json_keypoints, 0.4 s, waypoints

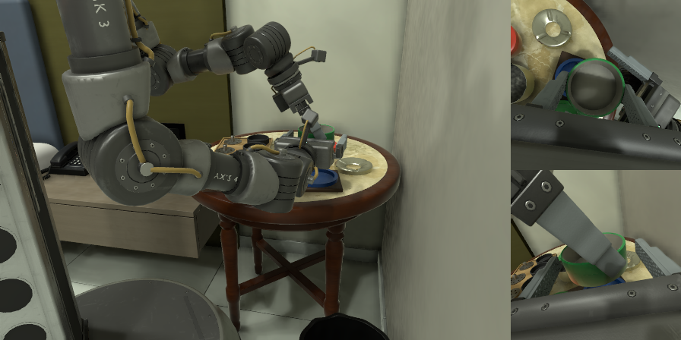R 497 -8 269, 72 69 0, 69 -72 0, 110. L 494 -10 289, 46 -18 -87, -37 -93 0, 78. Base. Camera 56 -697 532, 36 85 -38, 91 -40 -4
{"right": {"points": [410.1, -91.3, 269.0, 451.5, 38.7, 269.3, 541.6, -54.8, 269.1]}, "left": {"points": [438.8, 12.0, 392.9, 475.5, -55.4, 288.5, 512.3, 35.5, 288.7]}, "base": [0.0, 0.0, 0.000]}

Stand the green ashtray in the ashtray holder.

{"right": {"points": [337.8, -160.3, 269.2, 379.2, -30.2, 269.6, 469.3, -123.9, 269.4]}, "left": {"points": [427.2, 23.7, 386.2, 466.9, -38.6, 281.9, 498.5, 43.7, 282.0]}}
